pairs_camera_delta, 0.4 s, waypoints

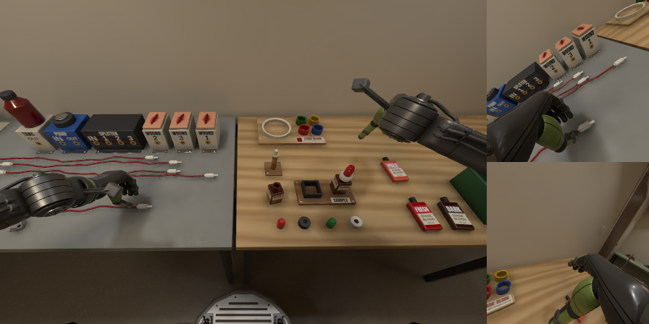R 367 -111 550, 9 22 97, 74 -66 8, 96, tips 15 -12 123, 21 106 124, 4 106 125, -13 107 122, -28 104 102. L -327 105 585, 9 64 76, 2 76 -65, 24, tips 15 -27 125, 21 -66 125, 4 -66 125, -12 -67 122, -28 -69 109. Base. Head 0 50. Camera 574, 0 -64 -77

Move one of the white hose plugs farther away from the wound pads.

R: position x=+0 y=+0 z=+0 thumb thumb_x=+0 thumb_y=+0 thumb_z=+0 index index_x=+0 index_y=+0 index_z=+0 middle middle_x=+0 middle_y=+0 middle_z=+0 ring ring_x=+0 ring_y=+0 ring_z=+0 little little_x=+0 little_y=+0 little_z=+0 | L: position x=+11 y=+27 z=+34 rotation rx=+0.1 ry=-0.1 rz=-0.1 grip=+1 thumb thumb_x=+0 thumb_y=+0 thumb_z=+0 index index_x=+0 index_y=+0 index_z=+0 middle middle_x=+0 middle_y=+0 middle_z=+0 ring ring_x=+0 ring_y=+0 ring_z=+0 little little_x=+0 little_y=+0 little_z=+0 | base forward=+0 left=+0 turn_left=+0.0
